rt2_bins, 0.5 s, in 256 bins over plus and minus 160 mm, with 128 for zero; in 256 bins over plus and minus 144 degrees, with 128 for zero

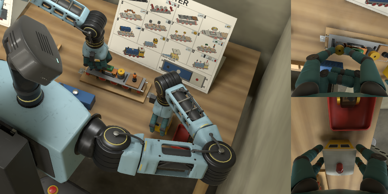R 381 -238 39, 0 0 -100, -99 -16 0, 78, tips 18 -47 131, 19 47 131, -19 47 131, -19 -47 131. L 414 55 91, 0 0 -100, 34 -94 0, 18, tips 19 17 131, 19 -17 133, -19 19 81, -19 -12 104. Base. Camera -388 -540 1459, 48 24 -84, 52 -85 6

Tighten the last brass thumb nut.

0 128 128 128 128 128 128 75 128 128 128 128 128 128 128 128 128 128 128 128 134 142 128 128 128 74 247 128 128 128 128 128 128 128 128 128 128 128 128 128 128 128
